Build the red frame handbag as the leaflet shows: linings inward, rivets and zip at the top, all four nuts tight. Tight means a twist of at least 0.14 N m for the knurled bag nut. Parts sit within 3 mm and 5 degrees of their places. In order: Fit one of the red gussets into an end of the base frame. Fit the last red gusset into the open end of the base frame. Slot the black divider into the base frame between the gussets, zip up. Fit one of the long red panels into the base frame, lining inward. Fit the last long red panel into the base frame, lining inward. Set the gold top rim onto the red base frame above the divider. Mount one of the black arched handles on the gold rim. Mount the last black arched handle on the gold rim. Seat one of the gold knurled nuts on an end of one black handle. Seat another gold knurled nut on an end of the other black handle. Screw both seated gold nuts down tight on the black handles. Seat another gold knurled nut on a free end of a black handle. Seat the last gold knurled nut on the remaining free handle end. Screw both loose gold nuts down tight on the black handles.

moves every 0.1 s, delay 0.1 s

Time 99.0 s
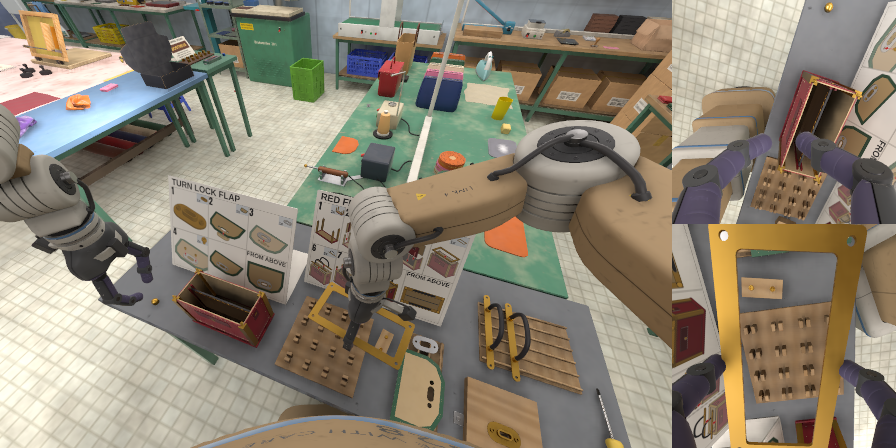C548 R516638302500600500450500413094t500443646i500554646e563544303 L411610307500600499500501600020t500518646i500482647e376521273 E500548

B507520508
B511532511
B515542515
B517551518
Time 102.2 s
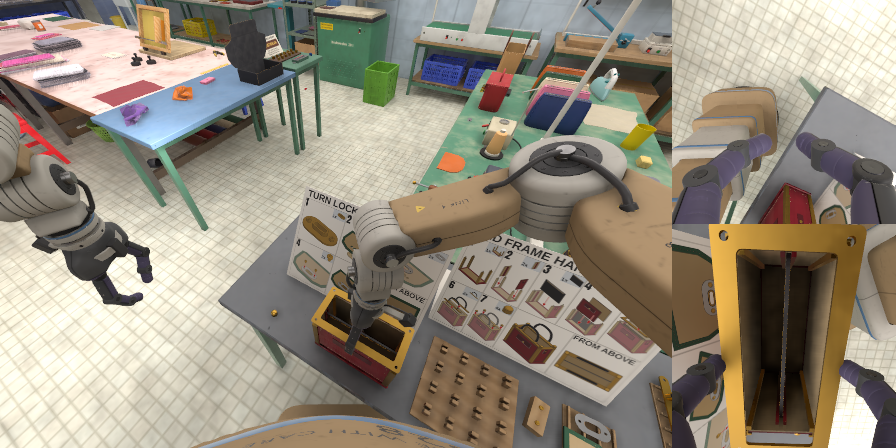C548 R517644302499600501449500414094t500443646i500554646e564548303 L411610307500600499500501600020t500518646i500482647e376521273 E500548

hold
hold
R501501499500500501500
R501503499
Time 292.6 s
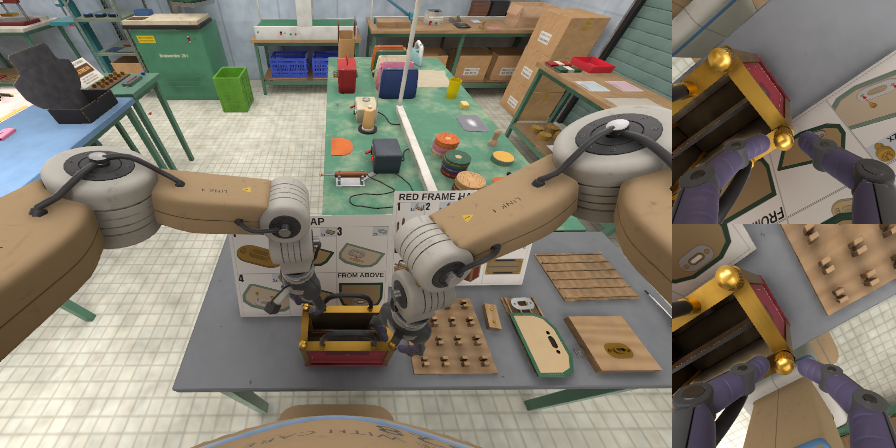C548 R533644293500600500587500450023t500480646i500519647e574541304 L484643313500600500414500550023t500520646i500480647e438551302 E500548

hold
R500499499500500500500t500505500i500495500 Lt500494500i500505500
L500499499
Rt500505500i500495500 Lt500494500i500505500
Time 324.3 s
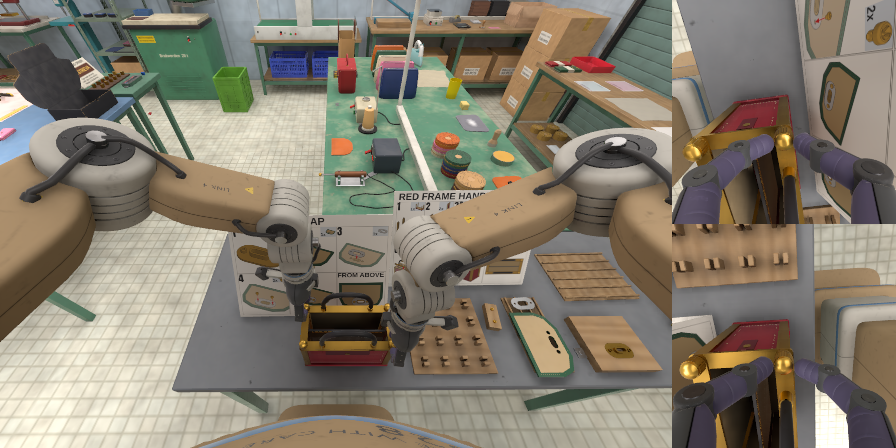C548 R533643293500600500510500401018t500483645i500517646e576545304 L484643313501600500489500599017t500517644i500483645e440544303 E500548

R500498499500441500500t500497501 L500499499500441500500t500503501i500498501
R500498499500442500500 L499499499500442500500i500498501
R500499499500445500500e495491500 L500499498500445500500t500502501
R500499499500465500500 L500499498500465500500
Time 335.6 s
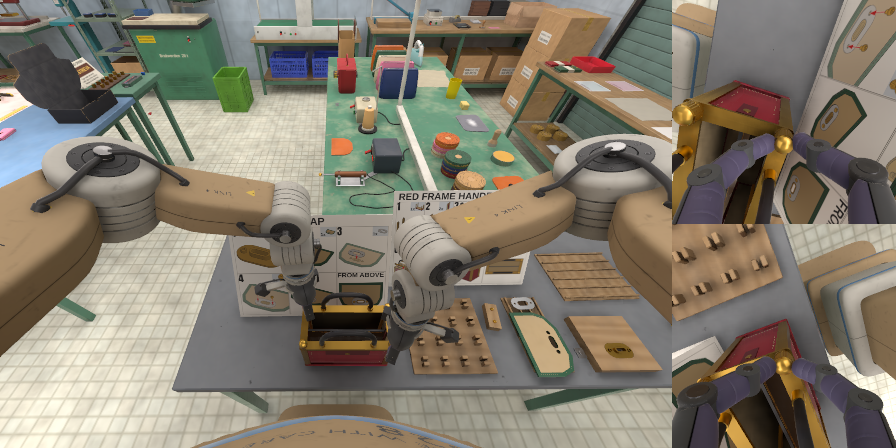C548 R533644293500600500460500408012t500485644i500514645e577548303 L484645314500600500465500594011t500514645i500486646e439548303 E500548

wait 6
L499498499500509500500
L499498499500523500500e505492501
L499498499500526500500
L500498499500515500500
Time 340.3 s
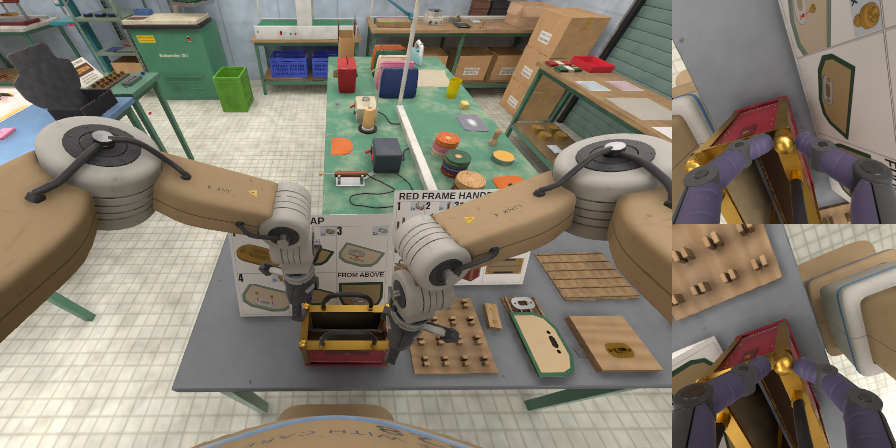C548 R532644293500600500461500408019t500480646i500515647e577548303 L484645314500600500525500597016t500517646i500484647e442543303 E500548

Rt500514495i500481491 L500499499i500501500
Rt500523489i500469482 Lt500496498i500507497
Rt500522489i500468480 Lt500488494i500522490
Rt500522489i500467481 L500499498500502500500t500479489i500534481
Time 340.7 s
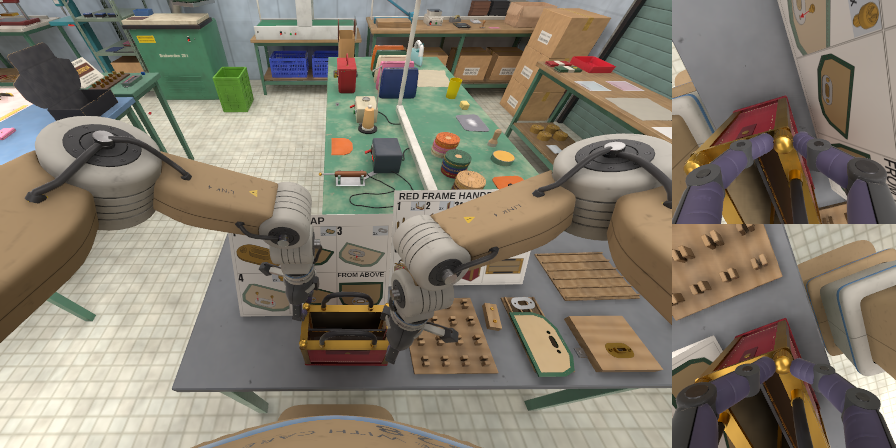C548 R532644293500600500461500408009t500486644i500511644e577548303 L485645314500600500525500597013t500515646i500485646e442543303 E500548

Rt500520490i500469482 L500499499500514500500t500477488i500535479
L500498499500525500500t500476487i500535479
Rt500519491i500471484 L500498499500520500500t500481491i500527486
Rt500513495i500477488 L500498499500508500500t500487495i500520492
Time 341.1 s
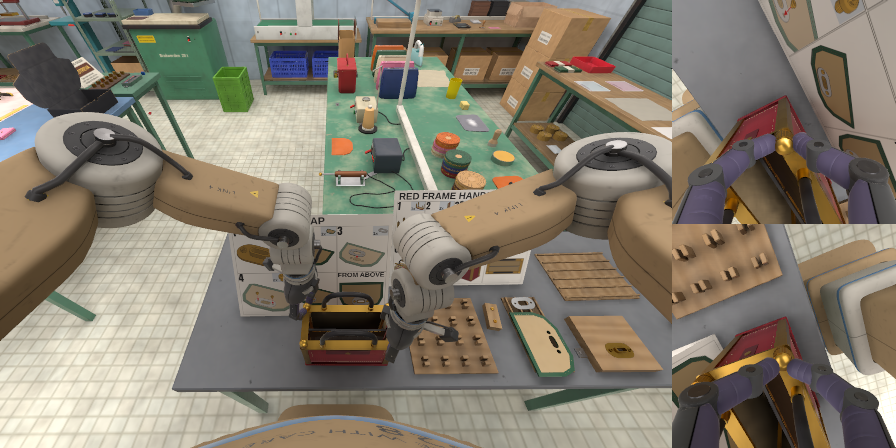C548 R532643293500600500461500408005t500488643i500510644e577547303 L485645314500600500548500588011t500514645i500487646e443542303 E500548

Rt500509497i500482492 Lt500486494i500522490
Rt500505499i500488495 Lt500483492i500526487
Rt500502500i500493498 Lt500486494i500521490
Rt500501499i500497499 Lt500495498i500507497
R502502499500500499500t500499500i500501500 Lt500501500i500499500
Rt500497500i500502500 Lt500503500i500497500
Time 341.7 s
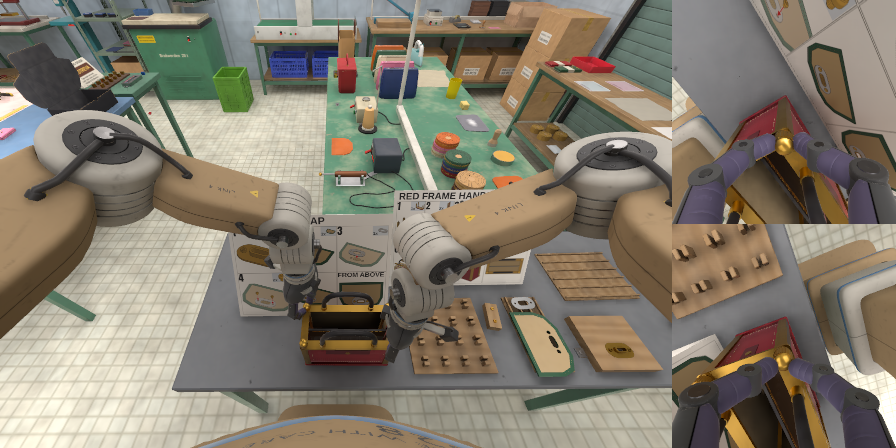C548 R532643293500600500461500408009t500487643i500512645e577547303 L485645314500600500549500587013t500516646i500485646e443542303 E500548

Ri500502499 Lt500503500i500497500
hold
R501500498 Li500498500
Lt500501500i500498500
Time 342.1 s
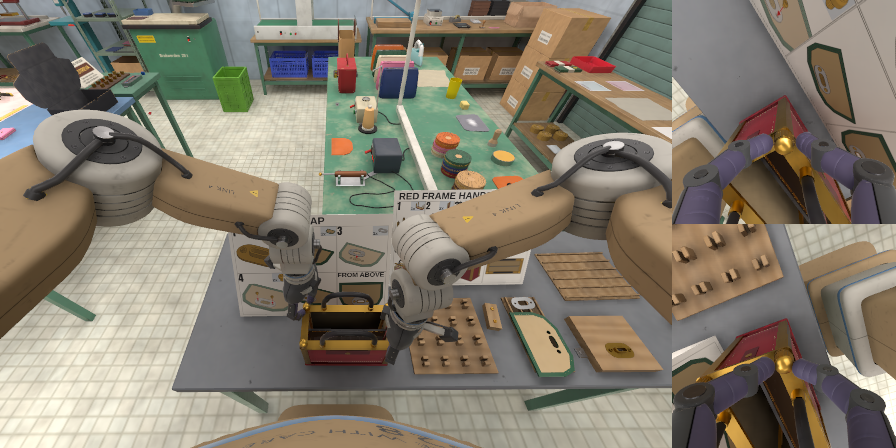C548 R533644293501600500461500408014t500484644i500515644e576548303 L485645314500600500549500587020t500519646i500482646e442542303 E500548

Ri500499500 Li500498500
hold
R500499499500496500500t500500499 Lt500501500
R500499499500479500500
R500499499501460500500
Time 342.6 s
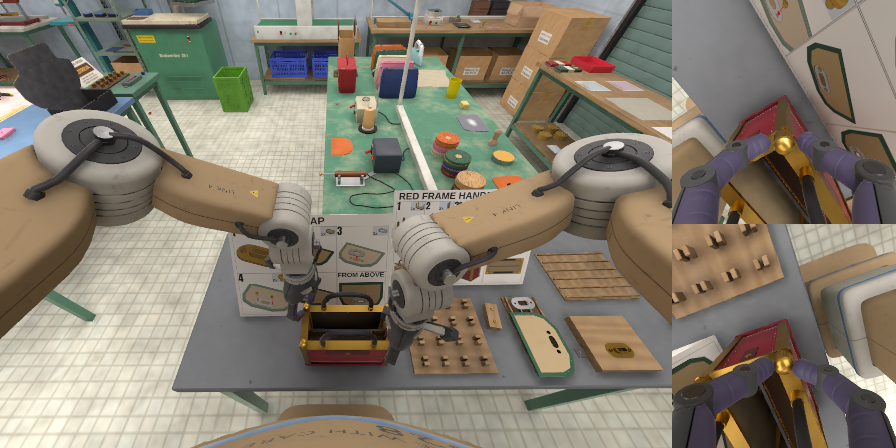C548 R533644293501600500471500404015t500484643i500515644e576547303 L485645314500600500549500587022t500520646i500481646e442542303 E500548

R500499499501449500500e496490501
R500499499500450500500i500498500
R500498499500467500500
Rt500501500
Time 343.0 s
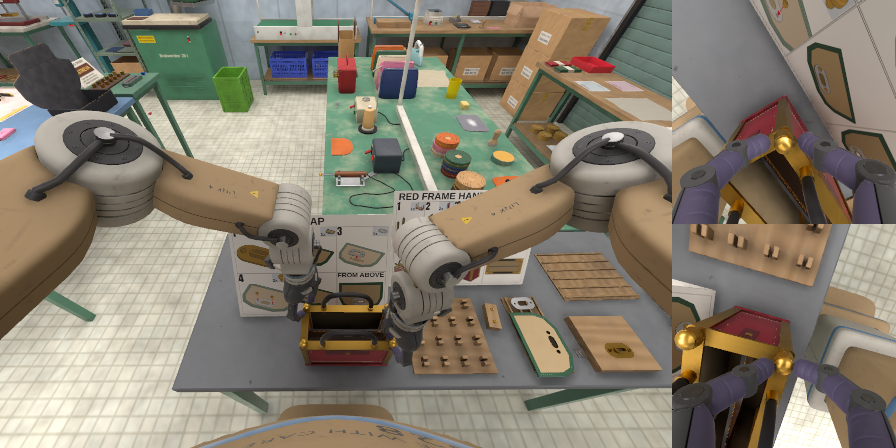C548 R533644293500600500533500406015t500484643i500515645e575544304 L485645314500600500549500587022t500520646i500481646e443542303 E500548

hold
R500499499500500500500i500497500
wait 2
R500501499i500497499 L500497499t500496500i500505500
R500503500t500501501 L500496499
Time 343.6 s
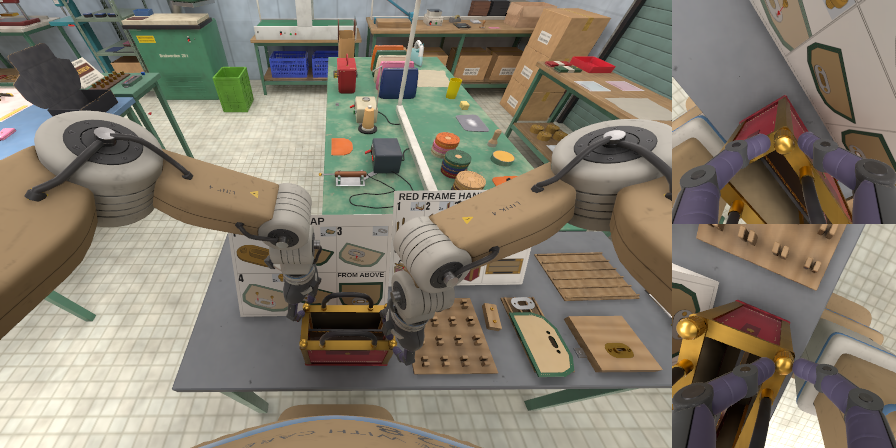C548 R533644293500600500535500406014t500484643i500515645e575544304 L485645314500600500549500587022t500520646i500481646e442542303 E500548

Li500505500
Ri500497498 Lt500496500i500505500
Rt500502500i500496498 Li500500499
Rt500502499 Lt500496499i500508497
Lt500488494i500522490
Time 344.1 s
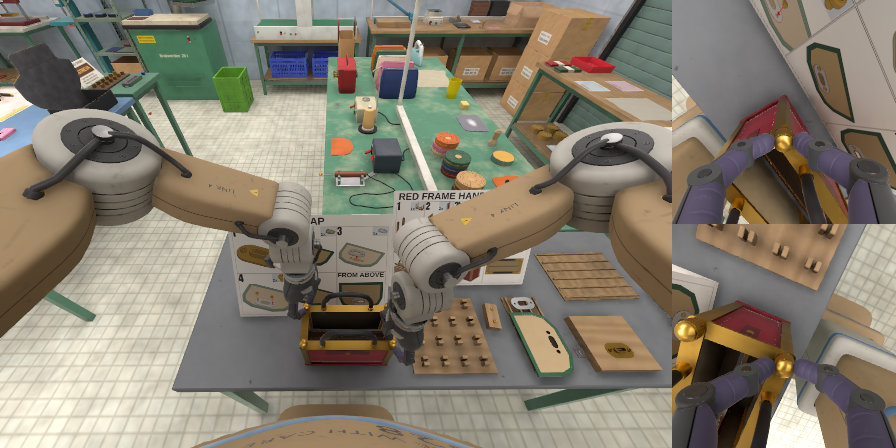C548 R533645293500600500534500406014t500485644i500516645e575545304 L485644314500600500549500587012t500515646i500485646e442542303 E500548

Lt500479489i500534481
Rt500500501 Lt500477488i500536479
R500499498t500509497i500485494 L500498499t500477488
Rt500516494i500476489
Rt500514494i500478491
Rt500508497i500488496
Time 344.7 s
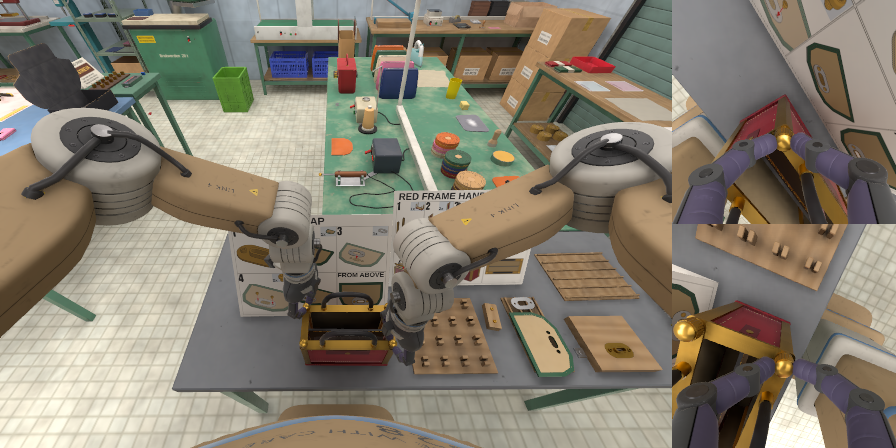C548 R533645293500600500535500406012t500485645i500514645e575545304 L485644314500600500549500587009t500513645i500487646e442541303 E500548

Ri500489496
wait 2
R500500499499503500500
R500500499499516500500
R500499499500527500500t500509496i500486494
R500499499501521500500t500512495i500483493
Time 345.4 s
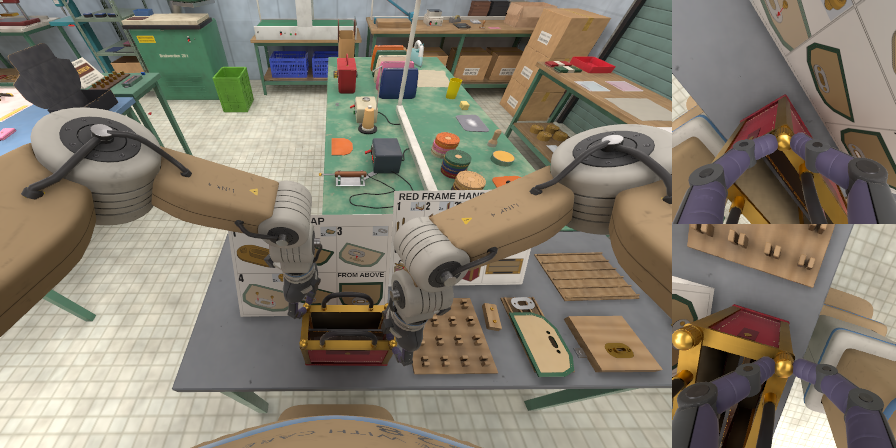C548 R533645293500600500515500401013t500485645i500514645e576546304 L485644314500600500549500587009t500513645i500487646e442541303 E500548

R500500499500509500500t500514493i500479490
R500500499500502500500t500516493i500477489
Rt500518491i500474487
R501499498500502500500t500521489i500470483
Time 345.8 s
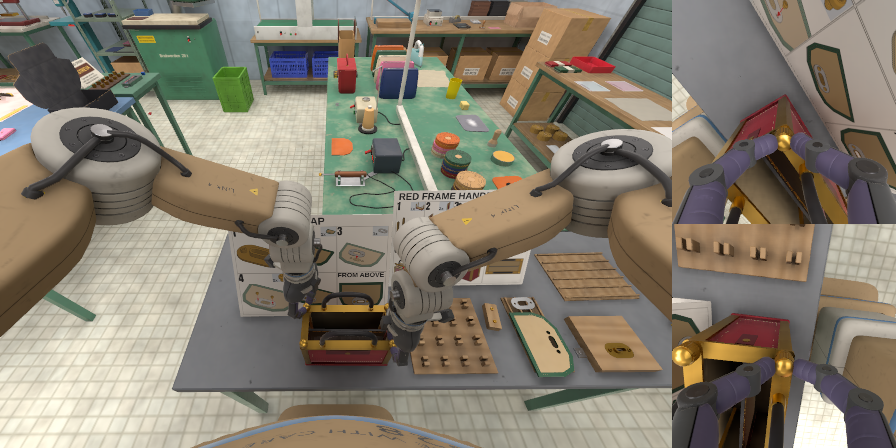C548 R533645293500600500508500400011t500486644i500514645e576547304 L485644314500600500549500587009t500513645i500487646e443541303 E500548

R501499498500508500500
R501499499500513500500t500522489i500469483
R501499499500510500500
hold
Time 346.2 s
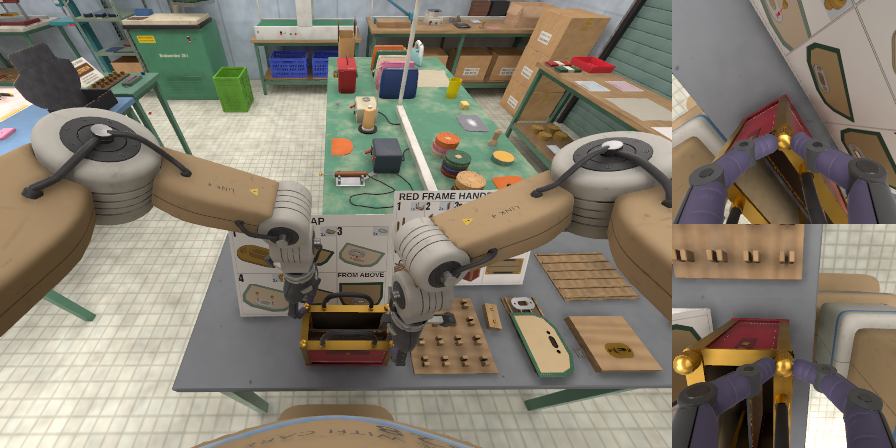C548 R533645293500600500495500400011t500486644i500513644e577547303 L485644314500600500549500587009t500513645i500487646e442541303 E500548

hold
Rt500517492i500476488 Lt500483492i500527486
Rt500506498i500491497 Lt500494498i500510497
Rt500499500i500501500 Lt500501500i500499500
Rt500498500i500502500 Lt500503500i500497500
Lt500503499i500498499
hold
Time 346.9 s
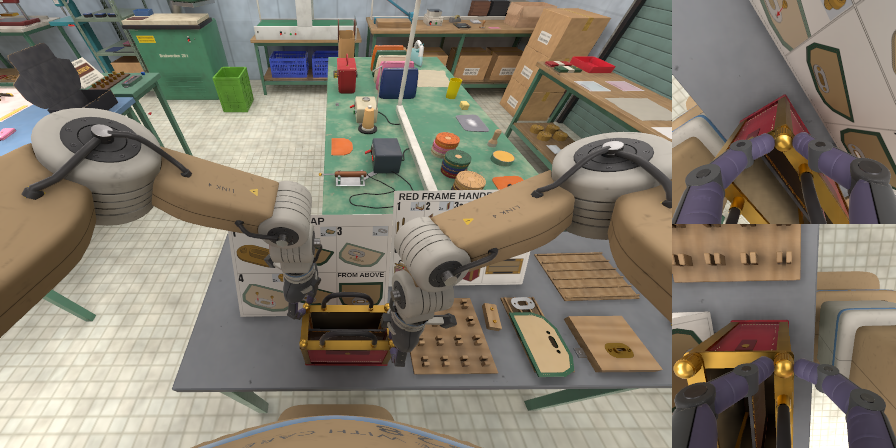C548 R533645293500600500495500400016t500483645i500516645e577547303 L485644314500600500549500587016t500516645i500484646e442541303 E500548

Lt500501500i500499500
hold
Lt500499500
Lt500499500
Lt500500501i500499500
Lt500502501i500498500
hold
Lt500502500
hold
Rt500501501i500499501 Lt500496500i500504500
Ri500499502
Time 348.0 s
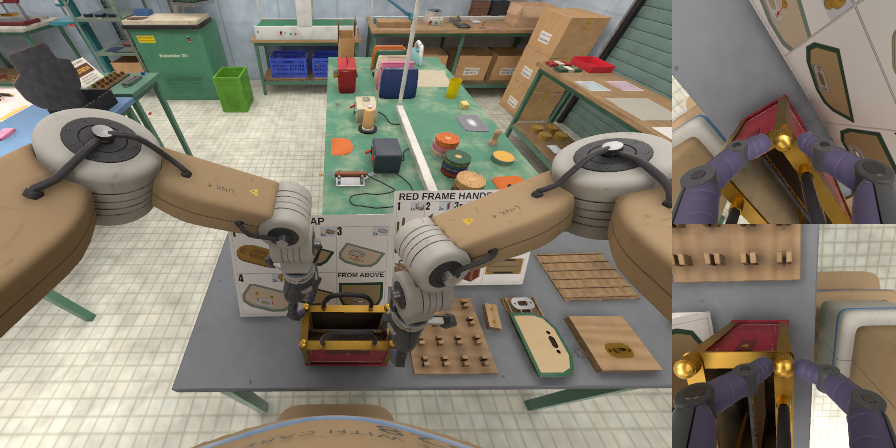C548 R533645293500600500495500400016t500483645i500516645e576547303 L485644314500600500549500587020t500519646i500482646e442541303 E500548

Rt500502501
Rt500497501i500497501 Li500504500
R500498498i500495500 Lt500492497i500512495
Rt500508497i500487495 Lt500483492i500525487
Rt500519492i500474487 Lt500476487i500534479
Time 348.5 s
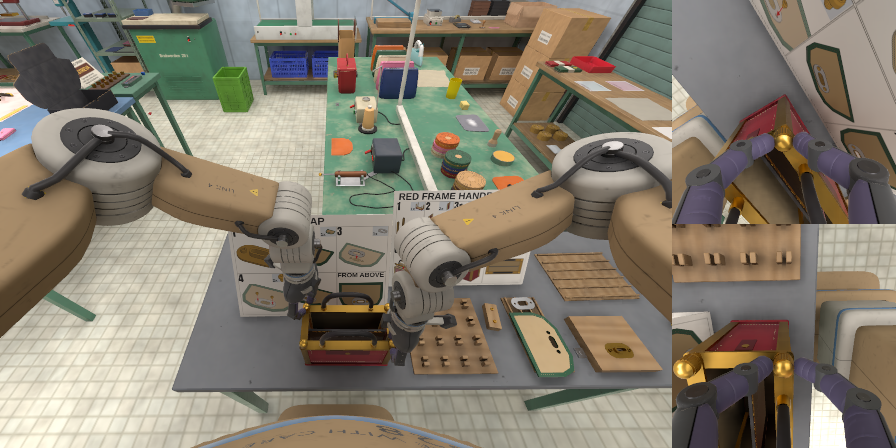C548 R533645293500600500495500400016t500481646i500514647e577547303 L485644314500600500549500587012t500515646i500486646e442541303 E500548

Rt500526487i500466478 Li500533481
R500499499501503500500
R500499499501514499500t500525488i500466479
R500498499500525499500t500524488 Lt500478489
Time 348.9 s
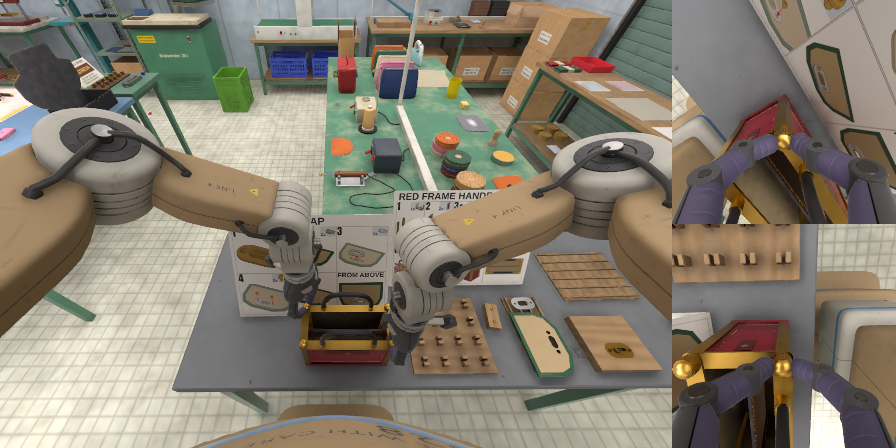C548 R533645293500600500491500400011t500485645i500512646e576548303 L485644314500600500549500587009t500513644i500487645e442541303 E500548

R499498499500520500500
R500498499500509500500
R500498499
hold
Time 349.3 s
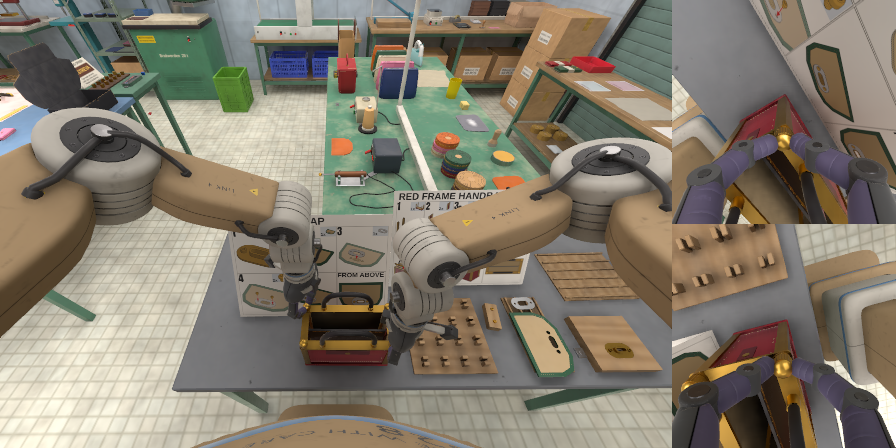C548 R533645293500600500470500405011t500485645i500512646e576549303 L485644314500600500549500587008t500513644i500487645e442541303 E500548

R500498499500501500500
R500498499500508500500
R500498499500513500500
R500498499500511500500
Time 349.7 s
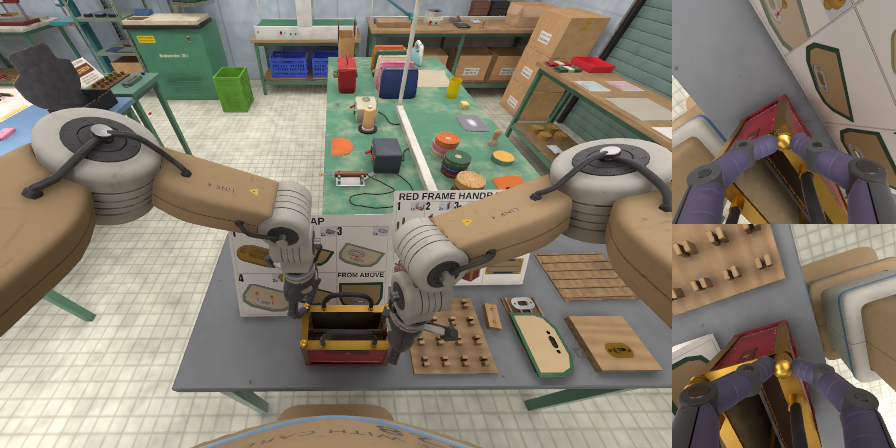C548 R533645293500600500461500408011t500485645i500512646e577549303 L485644314500600500549500587008t500513644i500487645e442541303 E500548

hold
hold
R500498499501508500500e499499500
R500498499501514500500
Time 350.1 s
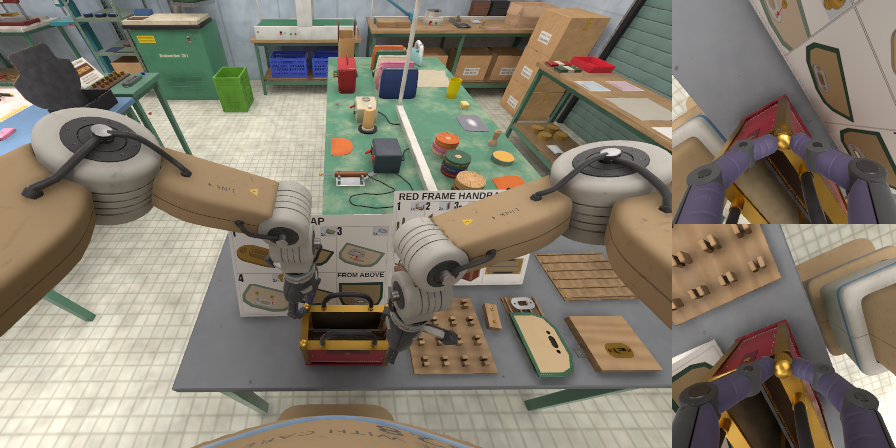C548 R533645293500600500454500411011t500485645i500512646e577549303 L485644314500600500549500587008t500513644i500487645e442541303 E500548

R500498499500511500500
hold
hold
Rt500519492i500473486 Lt500483492i500524488
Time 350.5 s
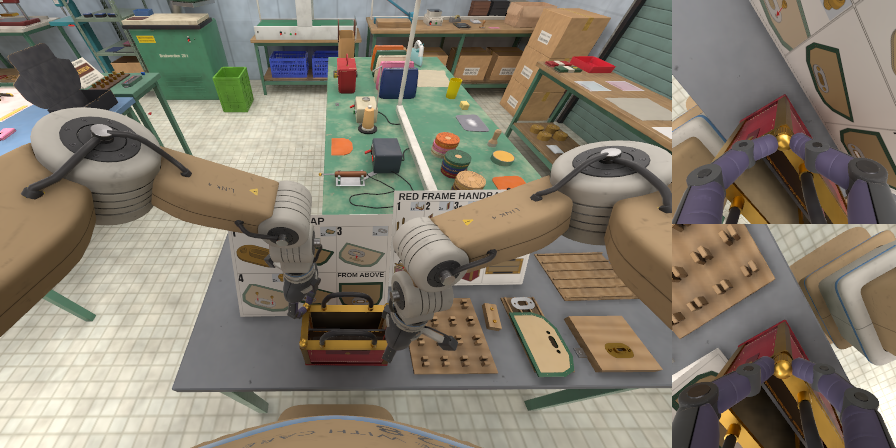C548 R533645293500600500446500416013t500484646i500513647e577550303 L485644314500600500549500587010t500514645i500487645e442541303 E500548

Rt500507498i500490497 Lt500494498i500509497
Rt500499500i500501500 Lt500501500i500499500
Rt500497500i500503500 Lt500503500i500497500
Rt500495499i500504499 Lt500503500i500497500
hold
Rt500499500 Lt500501500i500499500
Ri500503500 Lt500501500i500499500
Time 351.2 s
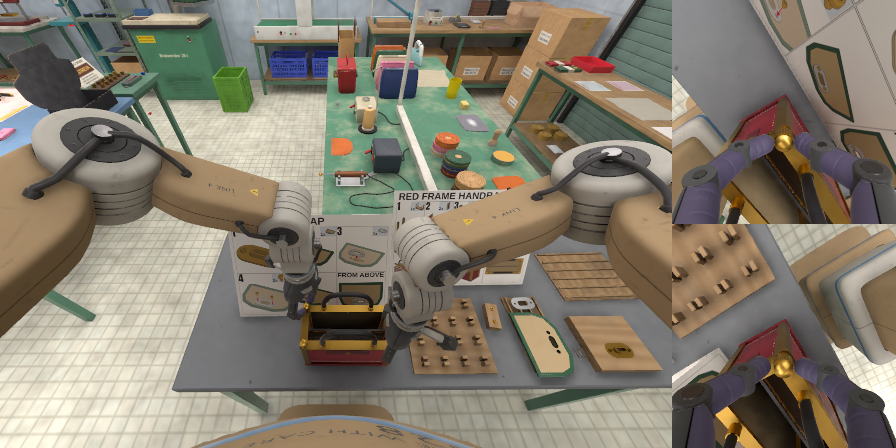C548 R533645293500600500446500416021t500480645i500518646e577549303 L485644314500600500549500587017t500517645i500483645e442541303 E500548

Rt500500501i500503501 Lt500503500i500498500
Rt500499501 Lt500503501i500497501
Lt500503501i500497501
Rt500499500i500501500
hold
R500499499500497500500 Lt500499500i500501500
R500499499500478500500 Lt500496499i500505499
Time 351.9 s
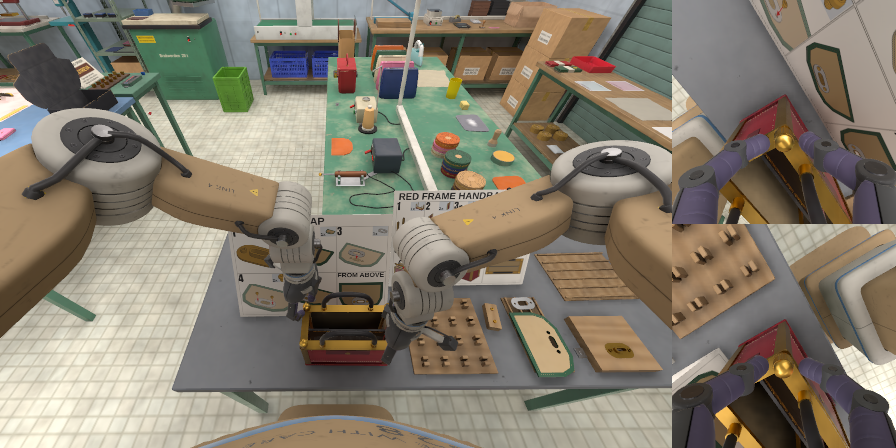C548 R533645293500600500446500416025t500479646i500521647e577549303 L485644314500600500549500587024t500521646i500480646e442541303 E500548

R500499499500460500500 Lt500499500i500499500
R499499499500468500500 Li500499500
Li500498501
hold
